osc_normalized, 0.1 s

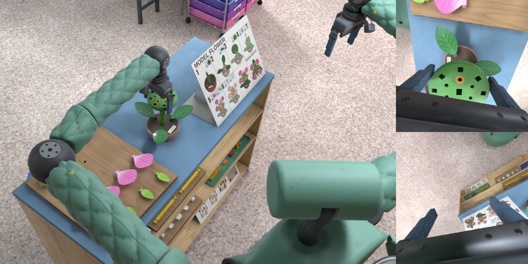R 494 -651 429, 0 0 -100, 0 100 0, 110. L 812 -105 193, -1 1 -100, 98 20 -1, 110. Camera -77 450 1293, 48 -42 -77, -60 -80 5

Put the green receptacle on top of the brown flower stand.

[0.000, 0.000, 0.000, 0.000, 0.000, 0.000, -1.00, -0.001, 0.001, -0.025, 0.000, 0.000, 0.000, -0.91]
